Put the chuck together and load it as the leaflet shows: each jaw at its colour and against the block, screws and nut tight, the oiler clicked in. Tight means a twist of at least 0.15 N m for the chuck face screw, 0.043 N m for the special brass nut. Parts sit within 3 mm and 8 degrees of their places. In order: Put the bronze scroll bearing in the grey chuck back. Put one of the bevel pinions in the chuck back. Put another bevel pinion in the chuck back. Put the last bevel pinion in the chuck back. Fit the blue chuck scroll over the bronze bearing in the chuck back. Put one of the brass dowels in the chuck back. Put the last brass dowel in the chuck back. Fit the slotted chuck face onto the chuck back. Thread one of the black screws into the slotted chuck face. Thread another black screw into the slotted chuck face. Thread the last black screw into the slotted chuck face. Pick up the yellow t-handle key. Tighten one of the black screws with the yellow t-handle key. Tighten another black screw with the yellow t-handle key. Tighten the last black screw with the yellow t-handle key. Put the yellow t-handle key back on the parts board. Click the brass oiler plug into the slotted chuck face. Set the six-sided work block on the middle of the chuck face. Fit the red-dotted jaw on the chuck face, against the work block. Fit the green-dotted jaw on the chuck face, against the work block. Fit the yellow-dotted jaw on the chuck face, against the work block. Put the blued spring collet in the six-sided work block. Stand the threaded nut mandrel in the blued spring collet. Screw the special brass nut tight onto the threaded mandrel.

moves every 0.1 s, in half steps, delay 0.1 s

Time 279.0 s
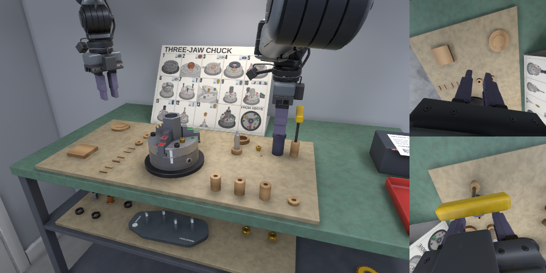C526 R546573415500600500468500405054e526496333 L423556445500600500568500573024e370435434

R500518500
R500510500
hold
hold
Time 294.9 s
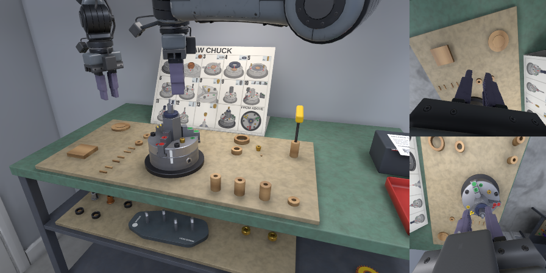C526 R482543409500600500521500402030e538495342 L423556445500600500568500573024e370435434

R555516517500404500500
R551518514500404500500
R550522510500404500500
R551526507500404500500
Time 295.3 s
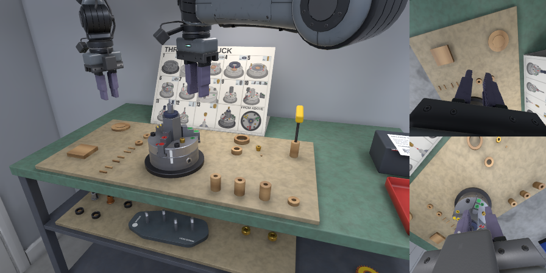C526 R494547413500600500582500442030e537496333 L423556445500600500568500573024e370435434

R550528504500406500500
R550528504500406500500
R549530502500404500500
R549530502502404499500
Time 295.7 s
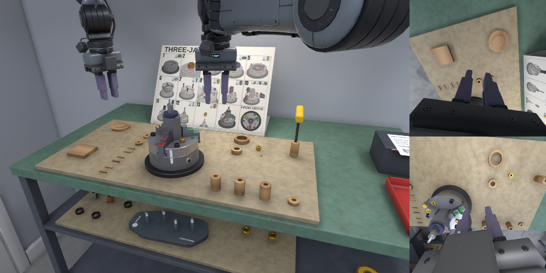C526 R506553414500600500599500512030e535496328 L423556445500600500568500573024e370435434

R548530504502404499500
R548532504500404500500
R544532506500406500500
R541536509500406500500
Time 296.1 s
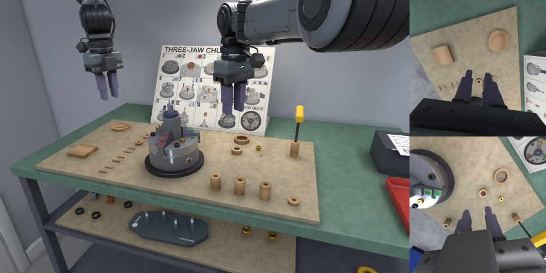C526 R516560415500600500566500575030e536496327 L423556445500600500568500573024e370435434

R540540511500404500500
R537542515500404500500
R537542515500404500500
R537542515502406499500
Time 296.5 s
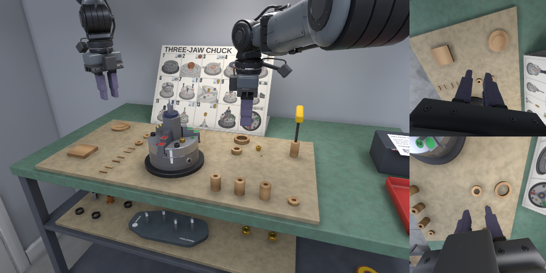C526 R525569417500600500498500600030e543496335 L423556445500600500568500573024e370435434

R534542513500408500500
R531538510500418500500
R525528510501432502500
R515516505500462500500
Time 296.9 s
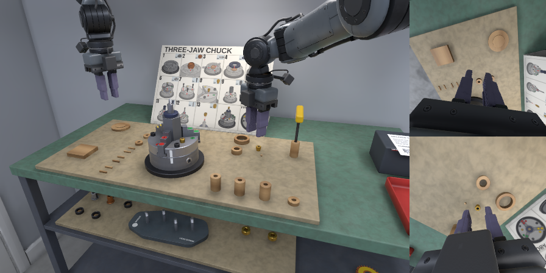C526 R532578420500600500436500577030e557492345 L423556445500600500568500573024e370435434

R503504503500488500500
hold
R500500500
R500502500500502500500
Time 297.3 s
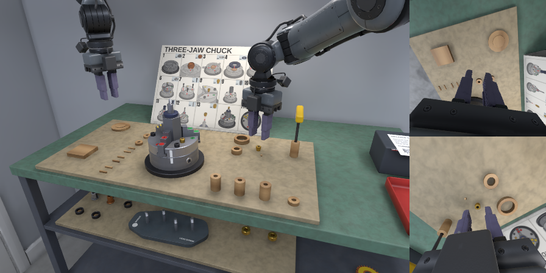C526 R533579420500600500428500569030e558491346 L423556445500600500568500573024e370435434

R503516501500508500500
R503530501500512500500
R503534501500508500500
R500532500
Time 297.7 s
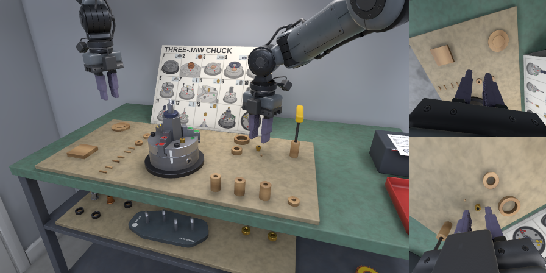C526 R533583420500600500432500573030e558491347 L423556445500600500568500573024e370435434

R500526500
R500520500
R500512500
hold
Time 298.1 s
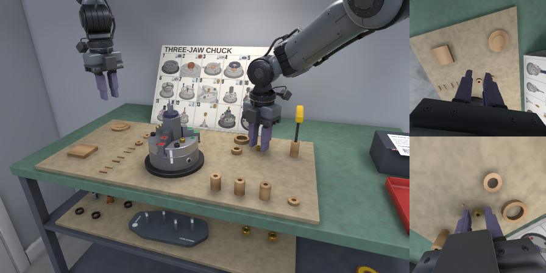C526 R534589420500600500432500574030e557491350 L423556445500600500568500573024e370435434

hold
R500500500500500500470
R500500500
hold
hold
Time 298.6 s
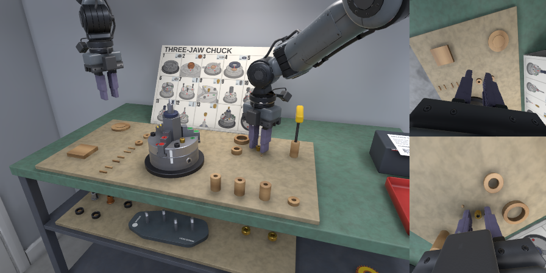C526 R534589420500600500432500574021e558491350 L423556445500600500568500573024e370435434

hold
hold
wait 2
Re486506486
R498500501e472514474
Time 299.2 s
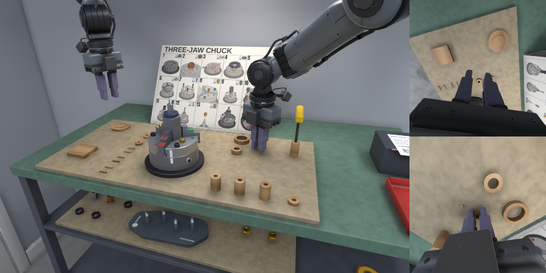C526 R534589421500600500432500574012e556491348 L423556445500600500568500573024e370435434

Re464516470
Re462512471
Re463510473
Re464508477
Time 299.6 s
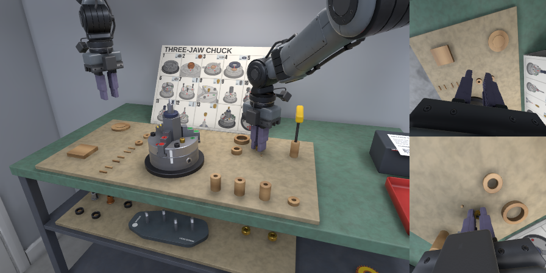C526 R533589421499600500432500574012e548494343 L423556445500600500568500573024e370435434

Re463508479
R500492500e470506481
R497474499e484504478
R490456497500494500500e494502477
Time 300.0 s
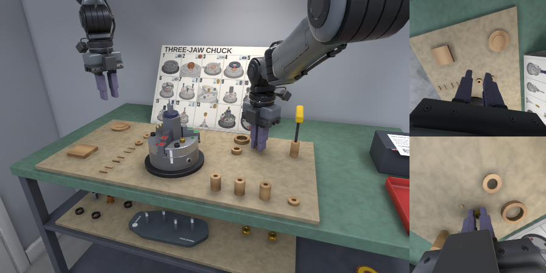C526 R533588420500600500432500574012e542496340 L423556445500600500568500573024e370435434

R470446494500482500500e494502477
R449440488500472500500
R433434485500464500500
R428430483500458500500
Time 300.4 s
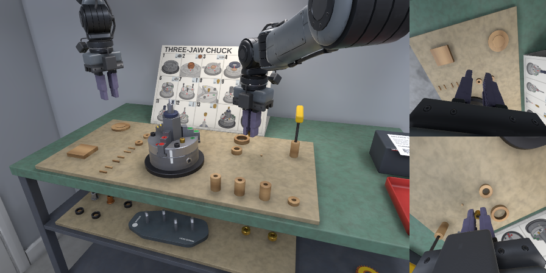C526 R523573418500600500419500559012e540496333 L423556445500600500568500573024e370435434

R424430484498458501500
R422430483498458501500
R421430485500456500500
R420436484500456500500
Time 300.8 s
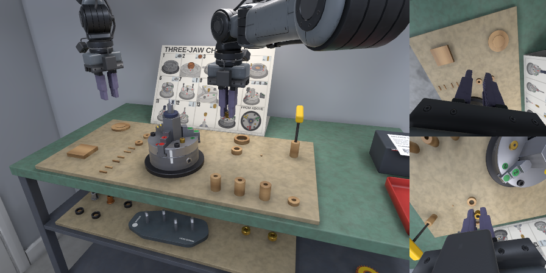C526 R506557414500600501404500529012e534496330 L423556445500600500568500573024e370435434

R417440482498458501500
R412446480498458501500
R407458477500456500500
R409472477500458500500
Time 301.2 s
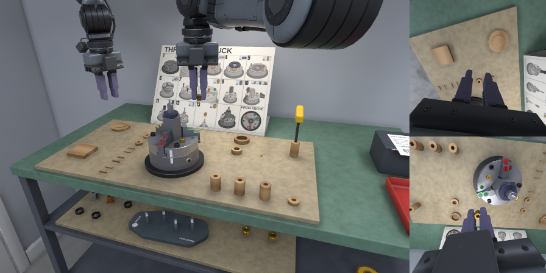C526 R487545410500600500400500496012e525496331 L423556445500600500568500573024e370435434

R421482479498466501500
R442490485498476501500
R470496494500488500500
hold
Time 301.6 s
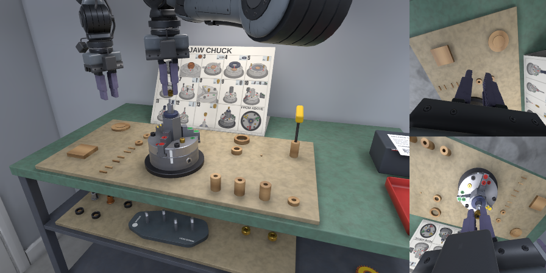C526 R474543407500600500403500478012e521495333 L423556445500600500568500573024e370435434

R502500499
hold
R500502500
R503508501
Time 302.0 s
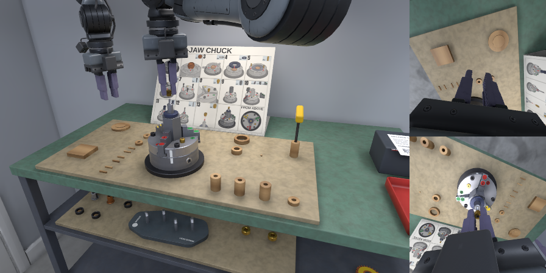C526 R474543407500600500403500477012e521495334 L423556445500600500568500573024e370435434

R503510501
R503510501
R500508500
R500506500
